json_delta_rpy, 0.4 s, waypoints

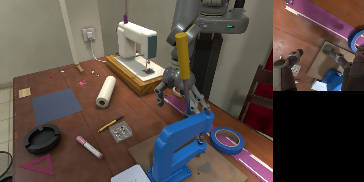R 660 -138 855, 0 0 -100, 38 93 0, 87, tips 0 -63 176, 30 123 159, 0 47 176, -30 125 157. Camera 1219 -133 1293, -80 -23 -55, -25 97 -3

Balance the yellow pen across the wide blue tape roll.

{"arm": {"position": {"x": 6.2, "y": -103.2, "z": -0.7}, "rotation": {"roll": -0.4, "pitch": 0.0, "yaw": 5.8}, "grip": 0.36, "thumb": {"thumb_x": 0.0, "thumb_y": 15.6, "thumb_z": -1.0}, "index": {"index_x": 0.0, "index_y": 1.6, "index_z": -1.2}, "middle": {"middle_x": 0.0, "middle_y": -19.8, "middle_z": -16.5}, "ring": {"ring_x": 0.0, "ring_y": -0.1, "ring_z": 0.1}}}
